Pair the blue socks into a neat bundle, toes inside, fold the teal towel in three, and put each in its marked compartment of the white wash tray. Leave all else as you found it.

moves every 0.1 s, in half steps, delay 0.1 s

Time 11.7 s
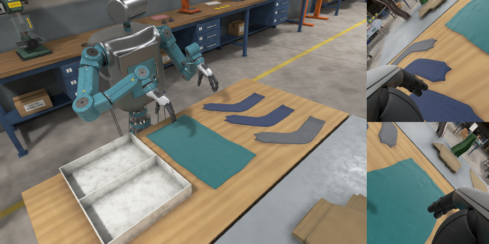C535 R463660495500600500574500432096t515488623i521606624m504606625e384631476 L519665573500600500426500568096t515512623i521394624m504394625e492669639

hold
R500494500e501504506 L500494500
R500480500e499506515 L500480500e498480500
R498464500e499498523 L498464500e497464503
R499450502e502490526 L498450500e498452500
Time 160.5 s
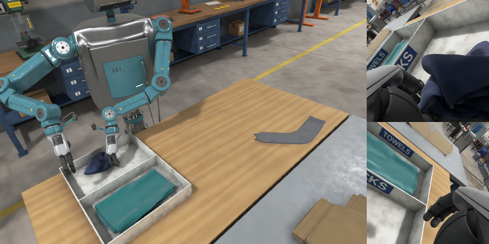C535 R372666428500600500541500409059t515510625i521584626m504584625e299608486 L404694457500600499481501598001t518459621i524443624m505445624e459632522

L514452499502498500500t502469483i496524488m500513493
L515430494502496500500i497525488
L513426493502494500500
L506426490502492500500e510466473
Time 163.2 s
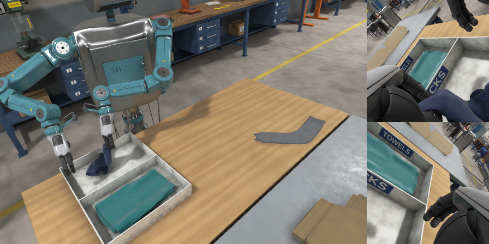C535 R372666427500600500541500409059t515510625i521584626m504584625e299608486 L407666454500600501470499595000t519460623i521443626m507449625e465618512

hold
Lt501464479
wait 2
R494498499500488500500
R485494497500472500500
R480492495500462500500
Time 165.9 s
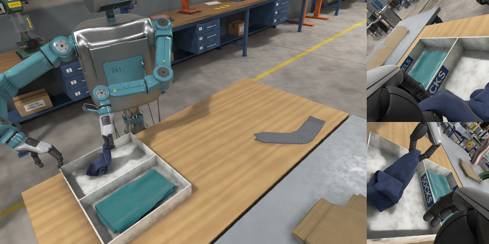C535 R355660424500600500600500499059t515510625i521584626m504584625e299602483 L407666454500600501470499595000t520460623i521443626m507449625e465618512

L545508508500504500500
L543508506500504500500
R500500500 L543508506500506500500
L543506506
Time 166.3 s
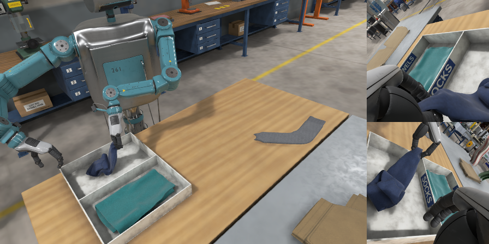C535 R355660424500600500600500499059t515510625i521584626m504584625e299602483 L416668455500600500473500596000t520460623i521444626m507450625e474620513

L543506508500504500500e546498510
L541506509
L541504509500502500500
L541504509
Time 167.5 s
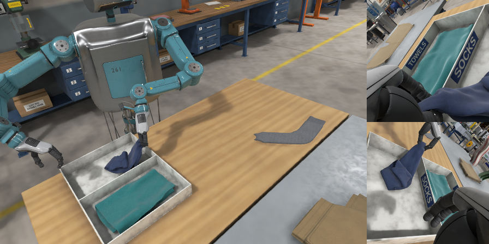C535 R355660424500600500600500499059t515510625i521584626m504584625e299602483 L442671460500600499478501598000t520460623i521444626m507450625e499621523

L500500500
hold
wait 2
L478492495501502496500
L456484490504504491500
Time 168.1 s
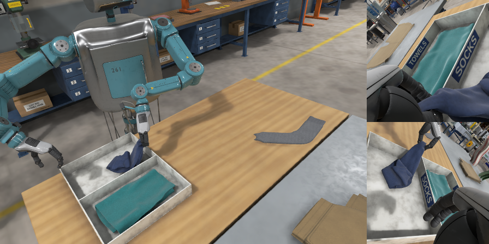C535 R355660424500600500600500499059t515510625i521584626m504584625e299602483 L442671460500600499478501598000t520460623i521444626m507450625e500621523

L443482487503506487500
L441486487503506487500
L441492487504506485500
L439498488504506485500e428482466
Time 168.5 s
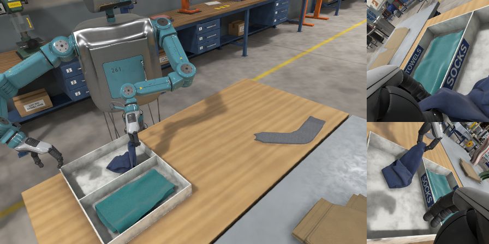C535 R355660424500600500600500499059t515510625i521584626m504584625e299602483 L432668458508600502482500598000t520460623i521444626m507450625e489619517

L440506490504506485500
L442514489503506485500
L446524490503506487500
L450530489502504489500
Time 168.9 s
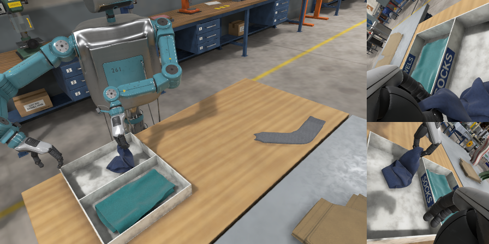C535 R355660424500600500600500499059t515510625i521584626m504584625e299602483 L420669456520598504486498599000t520460623i521444626m507450625e473616511

L457532492502504491500e434518510
L466528494501504494500
L481516498
hold
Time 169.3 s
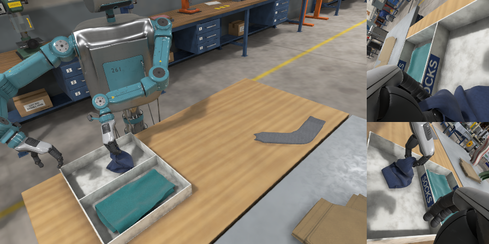C535 R355660424500600500600500499059t515510625i521584626m504584625e299602483 L411675454527596506489497599000t520460623i521444626m507450625e459619512

hold
hold
hold
hold
R502500501 L502502501 B500499500
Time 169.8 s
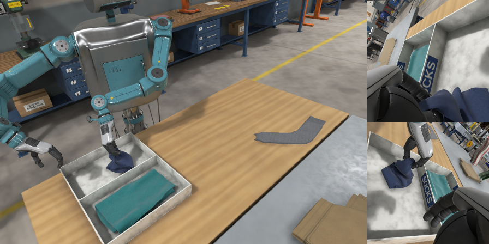C535 R355660424500600500600500499059t515510625i521584626m504584625e299602483 L410676454527596505489498599000t520460623i521444626m507450625e459619512

R507500502 L507502502 B500497500
R509500504 L509500502 B500495500
R509500504 L511500503 B500494500
R512500505 L514500505 B500493500
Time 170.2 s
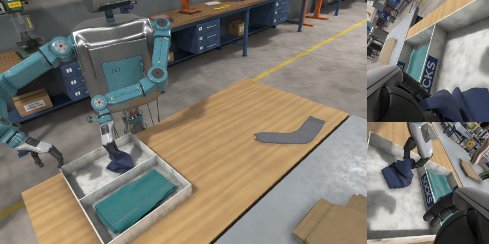C535 R355660424500600500600500499059t515510625i521584626m504584625e298602482 L410676454527596505489498599000t520460623i521444626m507450625e459619512

R516500506 L516500508 B500492500
R518500508 L516500508502500500500 B500491500
R521500509 L521500509 B500490500
R523500511 L523500509 B500489500
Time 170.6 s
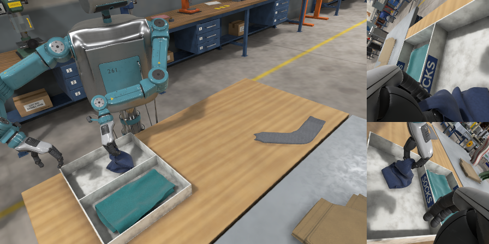C535 R355660424500600500600500499059t515510625i521584626m504584625e295603481 L411676454527596506489497599000t520460623i521444626m507450625e460620511

R525500510 L525500510 B500487500
R525500510 L526500512 B500486500
R526500512 L526500512 B500486500
R528500514 L530500511 B500485500
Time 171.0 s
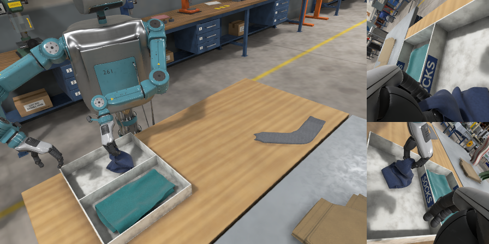C535 R355660424500600500600500499059t515510625i521584626m504584625e290603478 L411676454527596506489497599000t520460623i521444626m507450625e461621509

R532500515 L532500513 B500485500
R532502513 L530500513 B500484500
R530500513 L530500515 B500484500
R530500515 L532500515 B500484500
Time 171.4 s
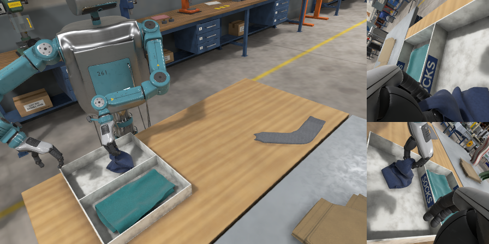C535 R356660424500600500600500499059t515510625i521584626m504584625e286605474 L411676454527596505489497599000t520460623i521444626m507450625e461622508

R532500515 L532500515e534496506 B500484500
R532500515 L532502513 B500484501
R530500513 L530500513 B500484501
R530500513 L530500513 B500484500
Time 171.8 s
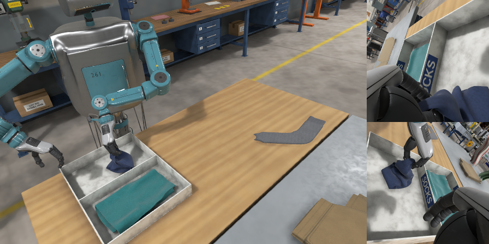C535 R356660424500600500600500499059t515510625i521584626m504584625e281607470 L411676454527596506489497599000t520460623i521444626m507450625e462622507

R530500513 L530500513 B500484500
R530500513 L530500511 B500485500
R528500512 L528500512 B500486500
R526500512 L526500512 B500487500
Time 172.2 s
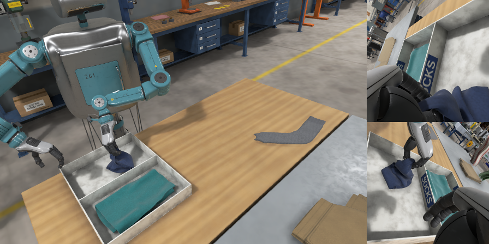C535 R356660424500600500600500499059t515510625i521584626m504584625e277609466 L411676454527596506489497599000t520460623i521444626m507450625e462622507

R523500511 L526500512 B500488500
R523500511e510502491 L523500509 B500488500
R521500509 L521500509 B500489500
R518500508 L516500508 B500491500
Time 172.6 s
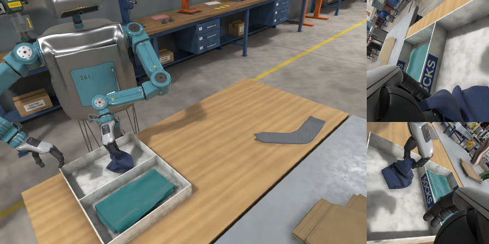C535 R356660424500600500600500499059t515510625i521584626m504584625e274610462 L411676454527596506489497599000t520460623i521444626m507450625e462623507

R516498506 L516500506 B500492500
R514498507 L514500507 B500493500
R512500505 L512500505e511492502 B500495500
L507500502 B500496500
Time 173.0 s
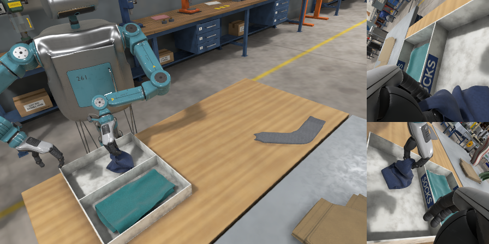C535 R356660424500600500600500499059t515510625i521584626m504584625e272611460 L411676455527596506489497599000t520460623i521444626m507450625e462622508

R504500501 L506500501
R502500501 B500499500
hold
hold
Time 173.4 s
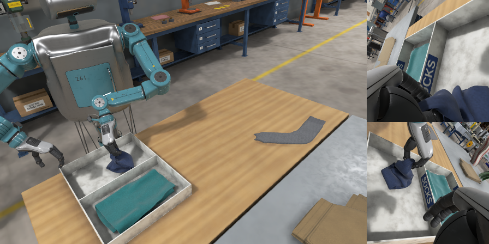C535 R356660424500600500600500499059t515510625i521584626m504584625e272612459 L411676454527596506489497599000t520460623i521444626m507450625e462621507

hold
L489502498503502489500
L481504496505504478500
L474506496506504472500
L476508495506502472500
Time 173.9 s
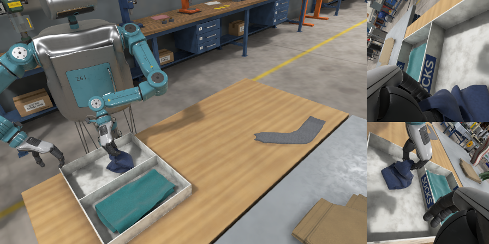C535 R356660424500600500600500499059t515510625i521584626m504584625e272612459 L410676454534594507490496599000t520460623i521444626m507450625e458621505

L479508497507502471500
L479508499507502471500
L479508499506502474500e440516492
L481508498506500474500e439524502
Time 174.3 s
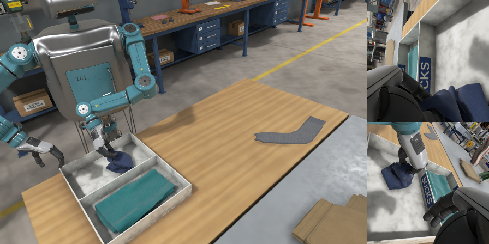C535 R356660424500600500600500499059t515510625i521584626m504584625e272612459 L406677453553584511491493599000t520460623i521444626m507450625e445621499

L483508498506500472500e437524505
L483508498504500474500e441518504
L490506500502500483500e464512505
hold
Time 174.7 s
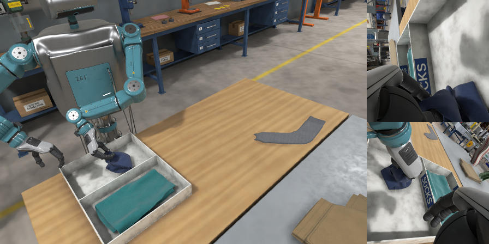C535 R356660424500600500600500499059t515510625i521584626m504584625e272612459 L403679453568572514489491599000t520460623i521444626m507450625e432626500

L500500500
hold
hold
L496502499502502489500e480504503
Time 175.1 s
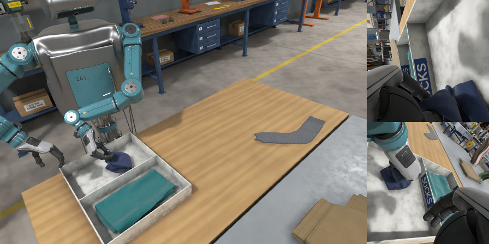C535 R356660424500600500600500499059t515510625i521584626m504584625e272612459 L402679453570569514489491599000t520460623i521444626m507450625e430627500

L491502498503502479500e458510506
L487502499506500474500e445512511
L489502498506500476500t501464480i498528486e447510511
L494502499503500485500t499473487i498521490m498507495e469506508
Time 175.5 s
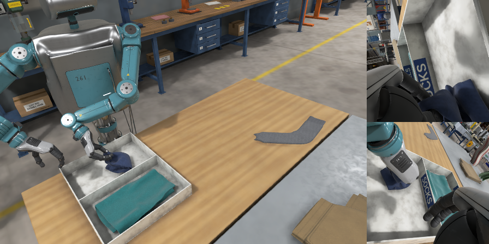C535 R356660424500600500600500499059t515510625i521584626m504584625e272612459 L401679453578560516488490599000t520460623i521444626m507451625e423628501

Lt496490496i499508496m497498498
L500500500t495504500i499499499m498491500
Lt494506501i499498500m498490502
Lt495507501i500499500m499492502
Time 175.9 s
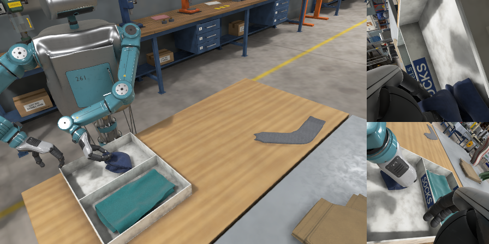C535 R356660424500600500600500499059t515510625i521584626m504584625e272612459 L400679453582554516487490599001t519460623i521442625m505447623e419629502

Lt497506501i500497500m499493501
Lt499506500i500495500m500494500
Lt501503500i500496500m500497500
hold
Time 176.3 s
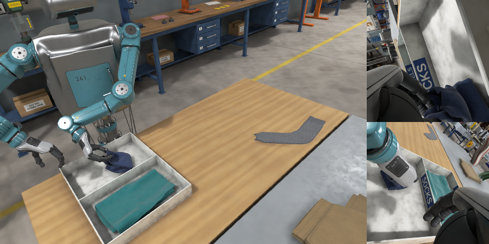C535 R356660424500600500600500499059t515510625i521584626m504584625e272612459 L400679453582555516487490599016t514469624i521439625m504437625e419629502

Lt501502500i500498500m500499500
Lt500504500i500496500m500497500
hold
hold
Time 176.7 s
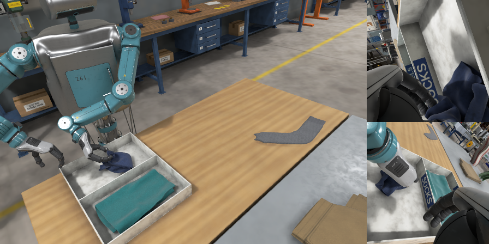C535 R356660424500600500600500499059t515510625i521584626m504584625e272612459 L400679453582555516487490599021t515471624i521435625m504435625e419629502

Lt500502500i500498500m500498500
Lt500504500i500496500m500495500
Li500496500
hold
hold
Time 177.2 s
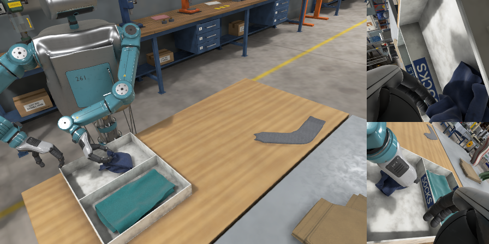C535 R356660424500600500600500499059t515510625i521584626m504584625e272612459 L400679453582555516487490599032t515476624i521430625m504429625e419629502

hold
hold
hold
hold
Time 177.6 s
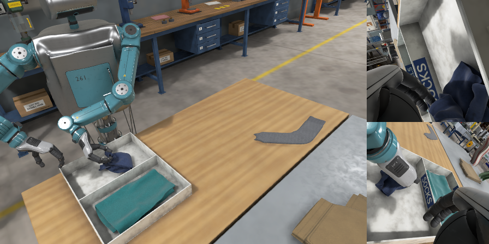C535 R356660424500600500600500499059t515510625i521584626m504584625e272612459 L400679453582555516487490599034t515477624i521429625m504428625e419629502

hold
hold
hold
hold
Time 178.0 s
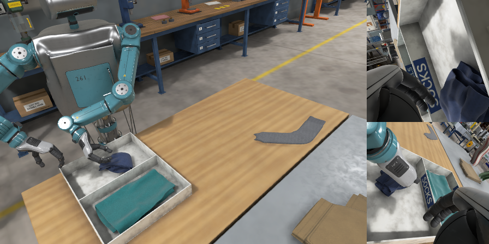C535 R356660424500600500600500499059t515510625i521584626m504584625e272612459 L400679453582555516487490599034t515477624i521429625m504428625e419629502

hold
hold
hold
L502468501499502515500t501501500e530518513
L507436502495502530500t501503500i500498500m500498500e544554545
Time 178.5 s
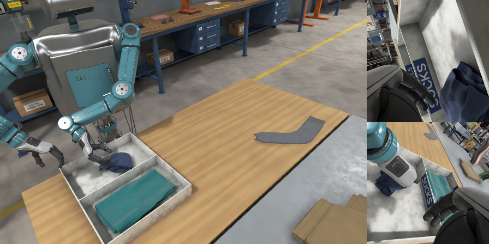C535 R356660424500600500600500499059t515510625i521584626m504584625e272612459 L400679453582555516487490599034t515477624i521429625m504428625e419629502

L524426505492500537500t500508500i500493500m500493500e543562560
L537434508492498535500t500502500i500498500m500498500e537548553
L539442509492498535500t500506500i500494500m500495500e544528537
L542448511492498535500t500502500i500498500m500499500
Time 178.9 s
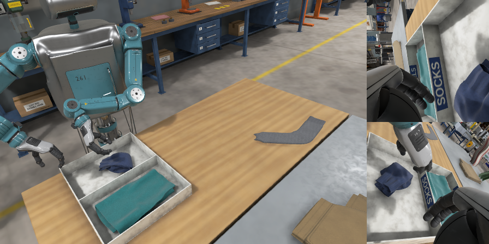C535 R356659424500600500600500499059t515510625i521584626m504584625e272611459 L404666454566574513491491599043t515482624i521424626m504424625e428639512

L542452511492498535500t500507500i500493500m500493500e560506516
L540452513492500537500t500502500i500499500m500498500e558502517
L540452511492500537500t500506500i500494500m500494500e550506521
L540454511492500537500t500502500i500498500m500499500
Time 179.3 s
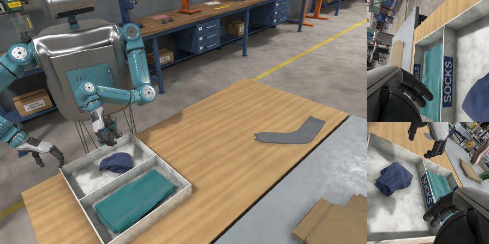C535 R356660424500600500600500499059t515510625i521584626m504584625e272611459 L411656456544590508492495600052t515487624i521420626m504419626e440641517

L540456513492498537500t500507500i500493500m500493500e541506525
L538458511494498534500t500507500i500493500m500493500e548496521
L524474506497500521500e535492510
L509490502
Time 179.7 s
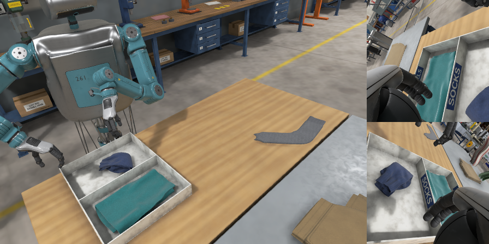C535 R356659424500600500600500499059t515510625i521584626m504584625e272611459 L419647458518598503493498600065t515493624i521413626m504413626e449642522

L500500500500500500500
hold
hold
hold
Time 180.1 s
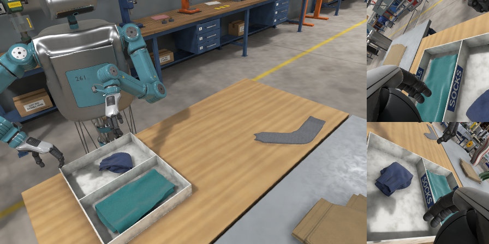C535 R356660424500600500600500499059t515510625i521584626m504584625e272612459 L419646459515599503493498600070t515496624i521410626m504411626e451642522

hold
hold
hold
hold
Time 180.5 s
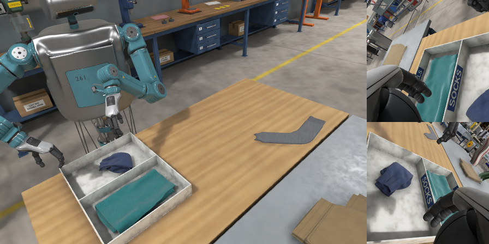C535 R356660424500600500600500499059t515510625i521584626m504584625e272611459 L419646459515599503493498600070t515496624i521410626m504411626e451642522

hold
hold
hold
hold
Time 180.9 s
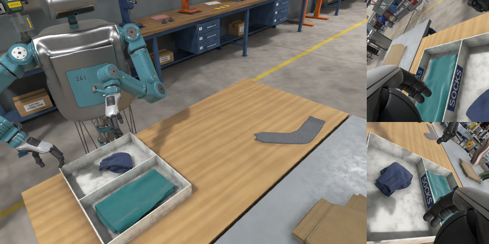C535 R356660424500600500600500499059t515510625i521584626m504584625e272611459 L420646459515599503493498600070t515496624i521410626m504411626e451642522

done
